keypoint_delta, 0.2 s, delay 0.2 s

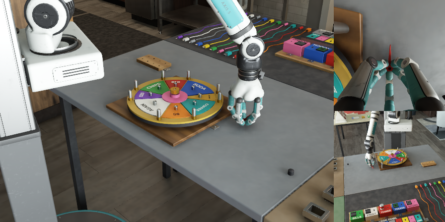R 230 700 1160, 0 100 0, 1 0 -100, 12, tips 0 -15 146, 15 -4 146, 8 11 146, -8 11 145, -12 -5 146. Base. Camera 725, -1 50 87, 100 2 0

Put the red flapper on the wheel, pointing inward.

R495457532490499484511499515t500510494i486503492m491489492r509489492l513505492 B500500500
